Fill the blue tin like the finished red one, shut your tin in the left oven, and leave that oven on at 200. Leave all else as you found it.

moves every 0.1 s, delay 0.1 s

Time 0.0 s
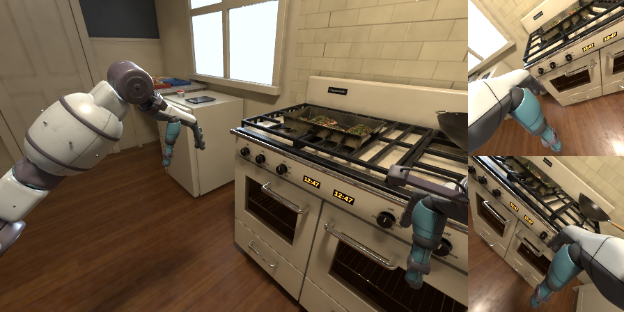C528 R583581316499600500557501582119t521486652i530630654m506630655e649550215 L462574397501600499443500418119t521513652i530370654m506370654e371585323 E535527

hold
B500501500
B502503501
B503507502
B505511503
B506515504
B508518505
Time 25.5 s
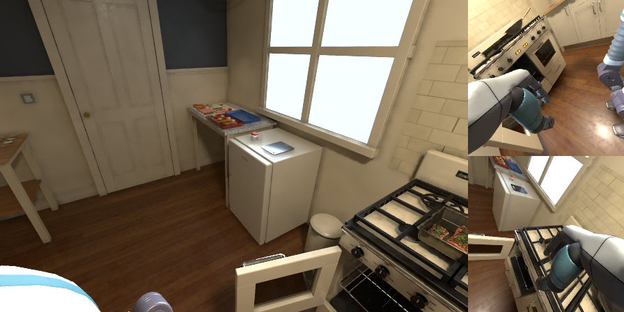C528 R636582317500600500533500594058t522519653i530597655m506598654e659573191 L485696308509600499401509508035t522470653i530415655m506414654e375638238 E535527

hold
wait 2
B501501502
B503504509
B508510521
B513516535
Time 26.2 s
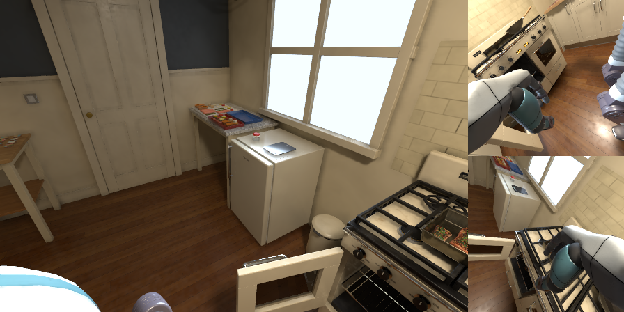C528 R636582317500600500533500594058t522519653i530597655m506598654e659573190 L485696309508600500401508508035t522470653i530415655m506414654e374638239 E535527

B519523548
B522529559
B525534568
B527537575
B529539580
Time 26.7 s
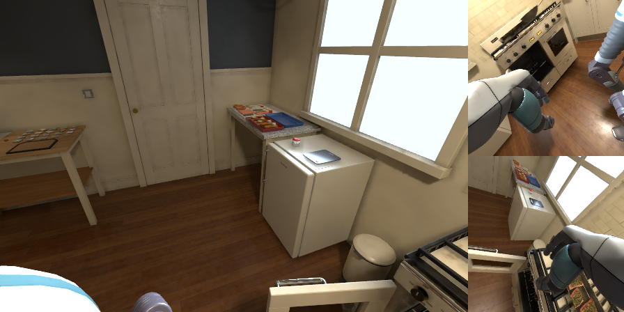C528 R636582317499600500533500594058t522519653i530597655m506598654e658573184 L485696308508600499401508508035t522470653i530415655m506414654e375638238 E535527

L499500500 B530540583
B530541583
B530540582
B528538578
B526535572
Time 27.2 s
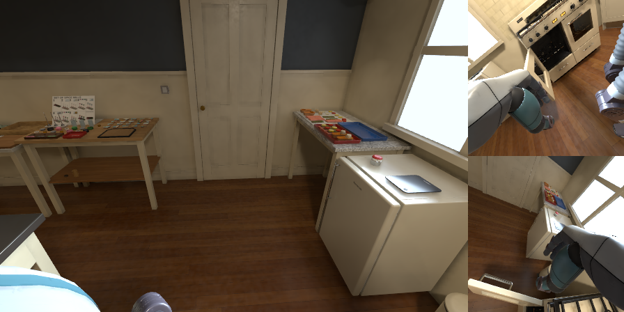C528 R636582317500600500533500594058t522519653i530597655m506598654e659573183 L485696308509600499401509508035t522470653i530415655m506414654e375638238 E535527

B523531563
B520526553
B516520541
B511513529
B506507515
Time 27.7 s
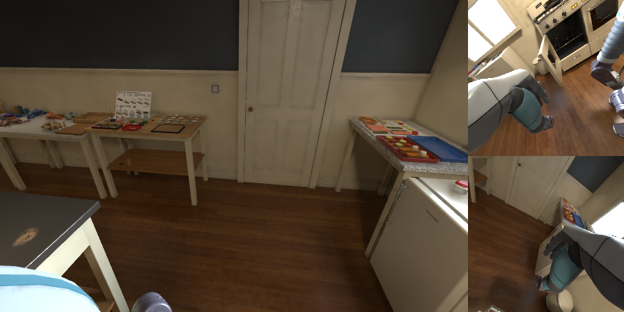C528 R636582316500600499533501594058t522519653i530597655m506598654e659573187 L485696308509600499401509508035t522470653i530415655m506414654e375638237 E535527

B504503506
B509503501
B518506503
B529510505
B539515508
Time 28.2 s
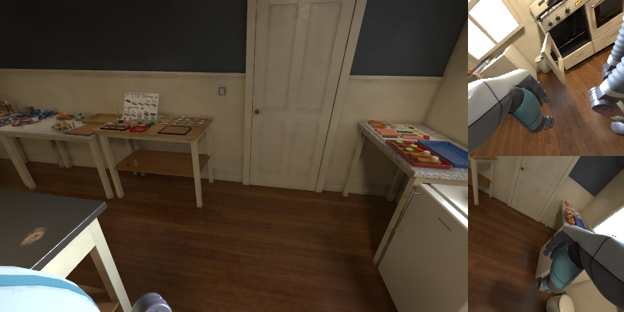C527 R636581317500600501533499594058t522519653i530597655m506598654e659573191 L485696309509600500401509508035t522470653i530415655m506414654e374638239 E535527

B547518509
B554521511
B560522512
B564524513
B567525513
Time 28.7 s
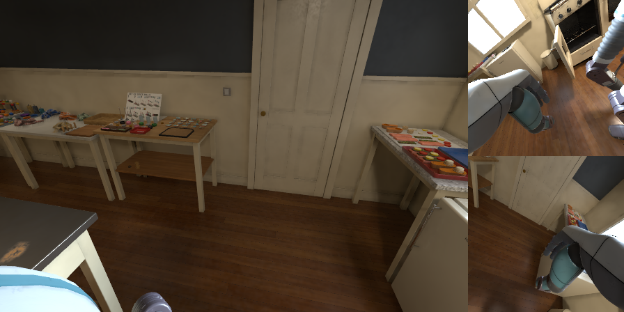C528 R636582317500600500533500594058t522519653i530597655m506598654e659573187 L485696309509600500401509508035t522470653i530415655m506414654e374638235 E535527

B569527513
B570527513
B569526513
B566525513
B562523512
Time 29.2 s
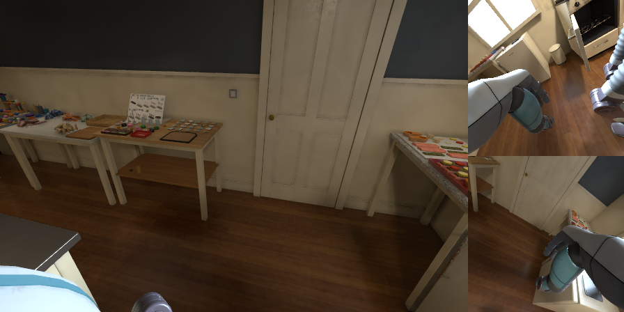C528 R636582317500600500533500594058t522519653i530597655m506598654e658573186 L485696308509600499401509508035t522470653i530415655m506414654e374638234 E535527

B557521511
B551519510
B543517509
B534513507
B525509505
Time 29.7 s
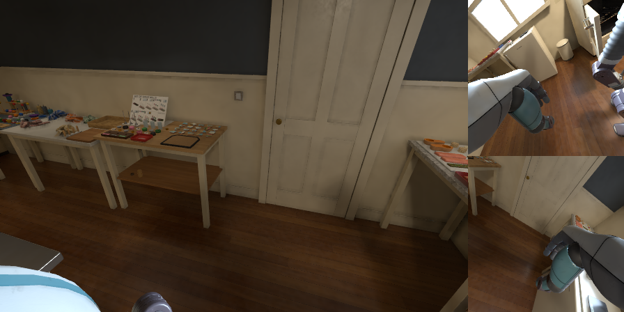C528 R636582316500600500533500594058t522519653i530597655m506598654e658573187 L485696308508600499401509508035t522470653i530415655m506414654e374638235 E535527

B515505503
B506502501
B503500500
B506500499
B512501499
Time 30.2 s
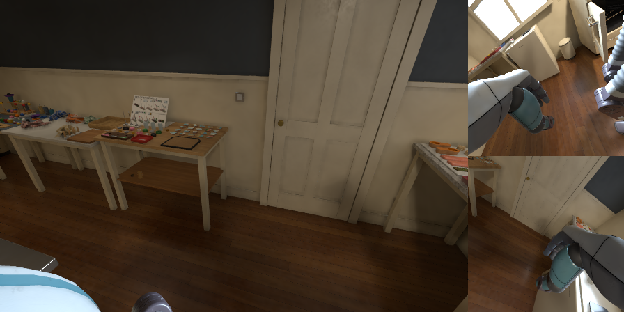C528 R636582317500600500533500594058t522519653i530597655m506598654e659573191 L485696308509600499401509508035t522470653i530415655m506414654e374638238 E535527

B517501499
B522501500
B527501500
B532501499
B535501499
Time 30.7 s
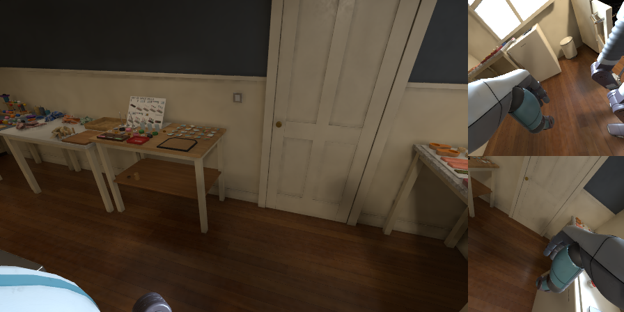C528 R636582317500600500533500594058t522519653i530597655m506598654e659573189 L485696308509600500401509508035t522470653i530415655m506414654e374638236 E535527

B539501499
B543501499
B548501498
B552502498
B555502498
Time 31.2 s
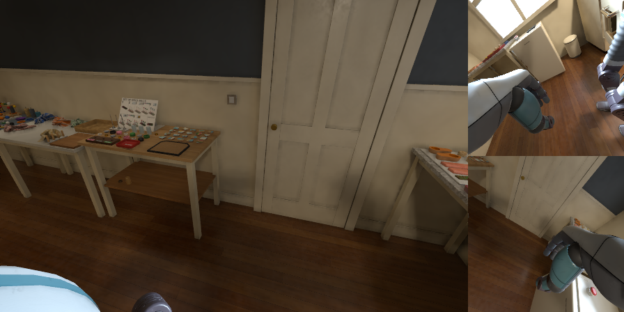C528 R636582317500600500533500594058t522519653i530597655m506598654e660573191 L485696308509600500401509508035t522470653i530415655m506414654e375638238 E535527

B558502498
B561502498
B565502498
B568502498
B571502498
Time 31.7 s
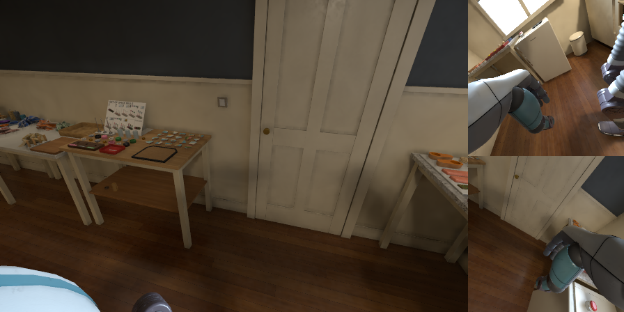C528 R636582317500600500533500594058t522519653i530597655m506598654e658573188 L485696308509600500401509508035t522470653i530415655m506414654e373638235 E535527

B573502498
B575502498
B576502497
B578502497
B580503497
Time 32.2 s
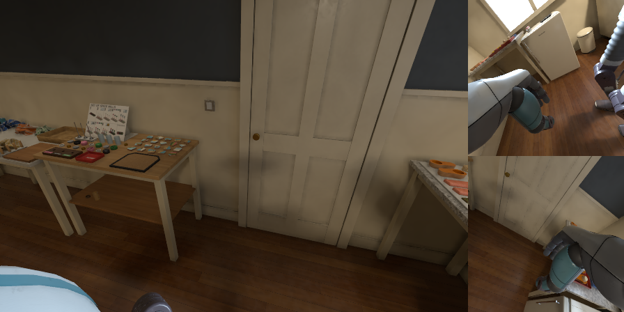C528 R636582317500600500533500594058t522519653i530597655m506598654e657573188 L485696308509600499401509508035t522470653i530415655m506414654e372638234 E535527

B581503498
B581503498
B582502498
B583502497
B583502497
